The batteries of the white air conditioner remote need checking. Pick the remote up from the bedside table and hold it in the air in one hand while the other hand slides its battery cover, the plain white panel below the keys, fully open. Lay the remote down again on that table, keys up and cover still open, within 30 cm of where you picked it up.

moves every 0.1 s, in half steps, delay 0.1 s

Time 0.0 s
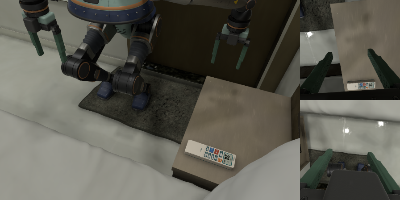C546 R424611401499600500408499538080e377556454 L572633422500600500592500461080e504556407

hold
L498502493500504500500
L496506483501510498500
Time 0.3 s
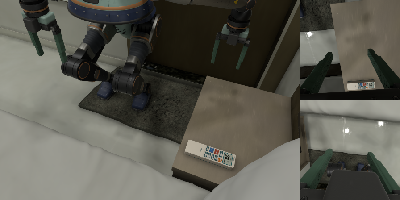C546 R424611401499600500408499538080e377556454 L571633421500600500592500460080e504556407

L492510472501518496500
L489514463502526494500
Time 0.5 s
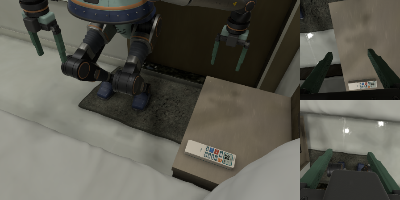C546 R424611401499600500408499538080e377556454 L571634418502600500589499455080e501556407

L487518453502532494500
L485520449502534494500
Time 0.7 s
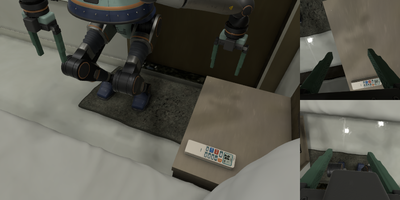C546 R424611401499600500408499538080e377556454 L569636413504600501583497444080e498558407

L485520446502534494500
L486518447504534493500
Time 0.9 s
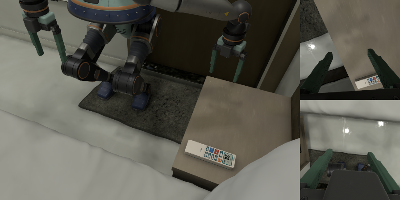C546 R424611401499600500408499538080e377556454 L567638407506600501575496434080e495560408

L486518447504536493500
L485520446502536494500
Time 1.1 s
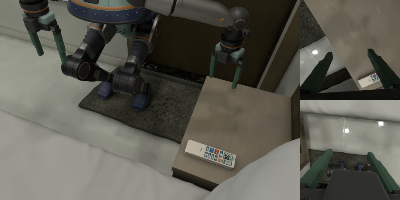C546 R424611401499600500408499538080e377556454 L566640402510600502565495425080e492562408

L485520446502536494500
L485520446502536494500
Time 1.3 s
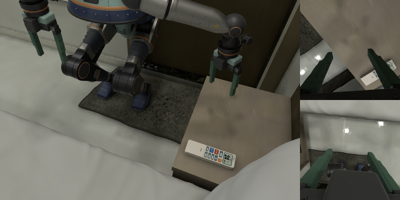C546 R424611401499600500408499538080e377556454 L564642396512599501554495416080e490564409

L485518446502534494500
L485518446502534494500
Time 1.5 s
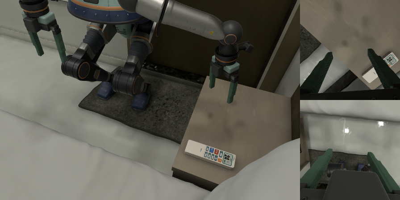C546 R424611401499600500408499538080e377556454 L562644390514599501543494410080e488566409

L486518445502536494500
L486520447502536494500
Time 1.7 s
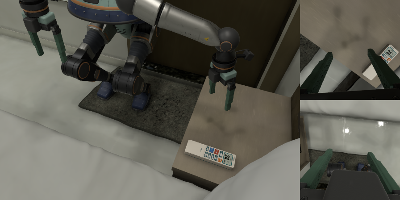C546 R424611401499600500408499538080e377556454 L561646384516599500531495405080e487568410

L485520446502534494500
L485520446502534491500
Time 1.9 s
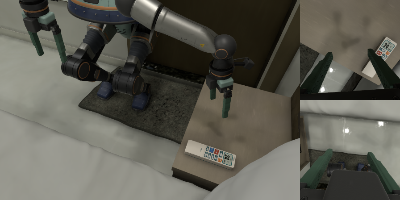C546 R424611401499600500408499538080e377556454 L559649378518598498518495402080e487570410

L486518445501534493500
L486518445502536494500
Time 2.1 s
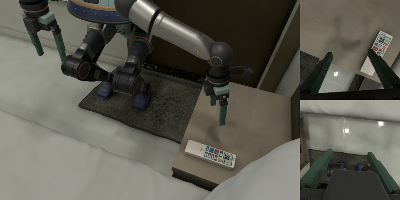C546 R424611401499600500408499538080e377556454 L557651372521598497505496400080e487572410

L486518445502536494500
L485520446502536494500
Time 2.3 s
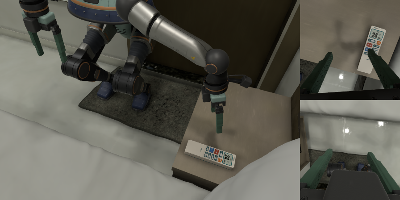C546 R424611401499600500408499538080e377556454 L555653366522597495491497400080e488574411

L485520446502534494500
L487518450502532494500
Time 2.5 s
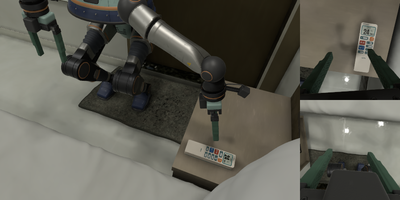C546 R424611401499600500408499538080e377556454 L553655360524597493478498402080e489576411

L487514459501526496500
L491512467501520496500
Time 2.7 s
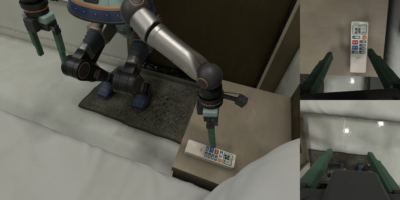C546 R424611401499600500408499538080e377556454 L552656356525596491468500405080e491577411

L494508479500512497500
hold
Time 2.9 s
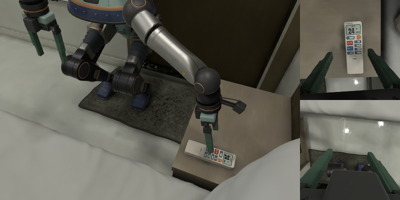C546 R424611401499600500408499538080e377556454 L551657353526596490463500407080e492578411

L501500498500502500500
L500500500
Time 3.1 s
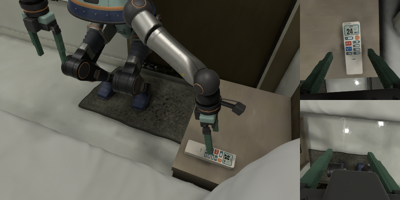C546 R424611401499600500408499538080e377556454 L551657353526596490463500407080e492578411

hold
L500510497
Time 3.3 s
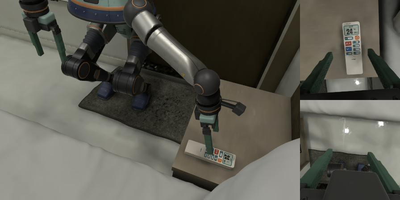C546 R424611401499600500408499538080e377556454 L551657353526596490462500407080e492578411

L502528491
L503544490500502500500
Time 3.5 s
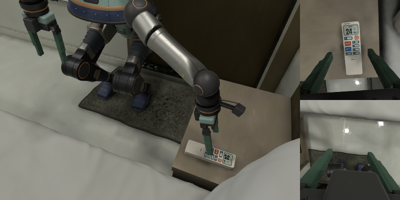C546 R424611401499600500408499538080e377556454 L551660352526596490463500407080e494580411

L502550491
L504548493
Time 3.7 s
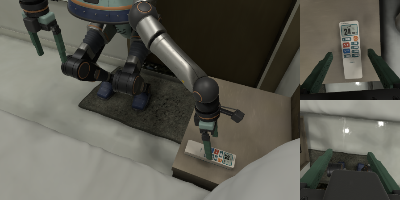C546 R424611401499600500408499538080e377556454 L552665351525596490462500408080e497583412

L505544494500500500490
L504536495
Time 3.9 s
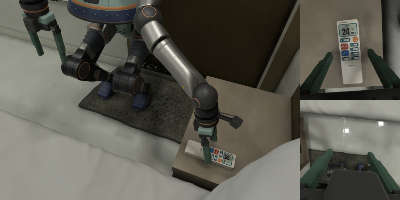C546 R424611401499600500408499538080e377556454 L552670350525596490462500408074e502586413

L504532498
L504522498
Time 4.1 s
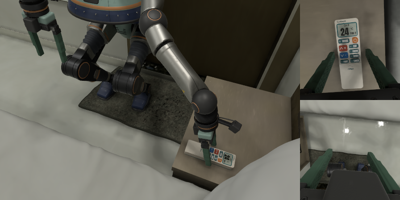C546 R424611401499600500408499538080e377556454 L552674350525596490462500408070e505588413

hold
hold
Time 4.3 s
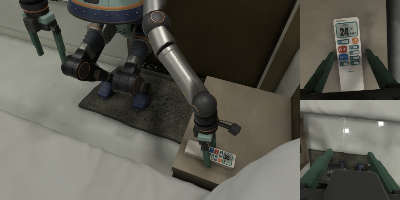C546 R424611401499600500408499538080e377556454 L553675350525596490462500408070e506589414

L498500499498500499460
L497500500500500500460
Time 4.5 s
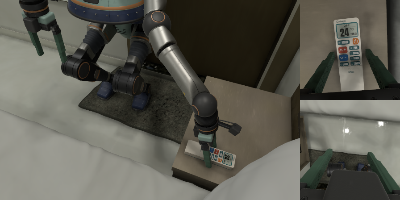C546 R424611401499600500408499538080e377556454 L553675350526596489462500408067e506589414

L500500500500500500460
L503498500500500500460
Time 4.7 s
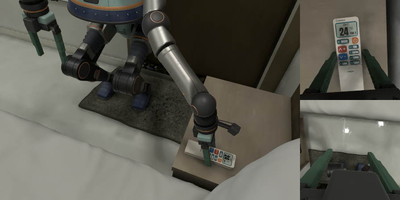C546 R424611401499600500408499538080e377556454 L552675350525596489462500408052e506589414

L500500500500500500460
L500500500500500500490
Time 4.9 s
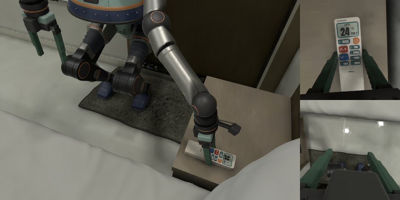C546 R424611401499600500408499538080e377556454 L553675350525596490462500408051e506589414

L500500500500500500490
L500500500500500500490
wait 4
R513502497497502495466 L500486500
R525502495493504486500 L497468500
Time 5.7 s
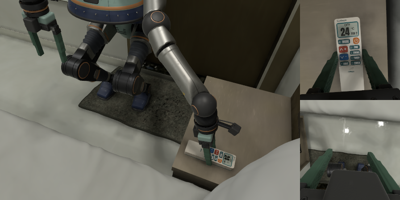C546 R424611401500600500408500539079e377556454 L553675350525596490462500408051e505588413

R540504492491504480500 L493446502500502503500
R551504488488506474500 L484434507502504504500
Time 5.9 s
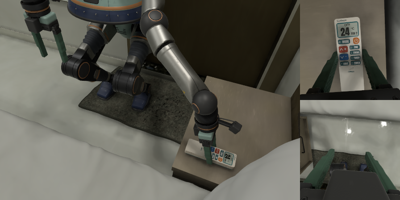C546 R428612400506600497409506540061e376557455 L552671350525596489462500408052e501585412

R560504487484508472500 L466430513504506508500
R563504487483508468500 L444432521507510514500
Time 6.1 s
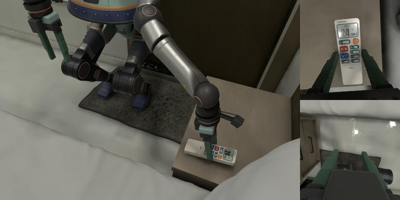C546 R434612399515599492411517542046e375560455 L550663351523597489460500408052e494580411

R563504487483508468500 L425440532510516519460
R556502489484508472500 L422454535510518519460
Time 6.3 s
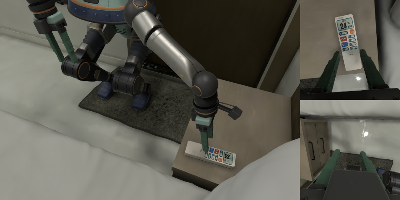C546 R441613397527595485415531543046e373563456 L544656354517598491456500410041e487574411

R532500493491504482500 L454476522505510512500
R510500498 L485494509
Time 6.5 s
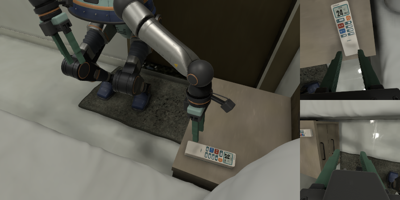C546 R446613397535591480419541543046e372566456 L536651357511599493450499413026e483571411

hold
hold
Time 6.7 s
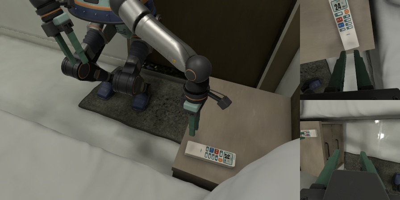C546 R447613396536591479420542543046e372566456 L535651358510599493450499414008e483570411

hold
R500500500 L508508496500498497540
